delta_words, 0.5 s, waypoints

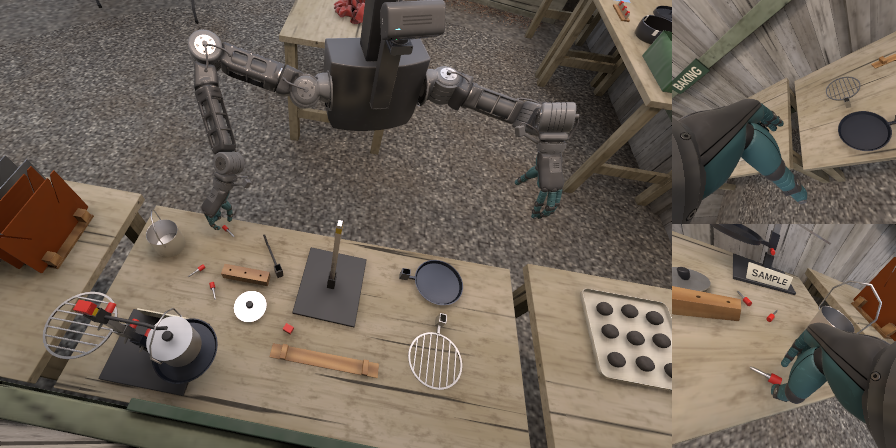R -325 1023 639, 11 99 -9, -69 1 -73, 19, tips 15 23 124, 16 71 125, 6 44 74, -10 40 66. L 590 735 577, 0 100 0, -16 0 99, 96, tips 15 12 123, 21 -106 124, 4 -106 125, -13 -107 122. Base. Camera 1063, 6 84 54, 100 -7 0

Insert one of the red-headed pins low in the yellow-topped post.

R right 2 down 27 near 2 tipleft 1 close 1t500500500i500500500m500500501r500499500 L right 0
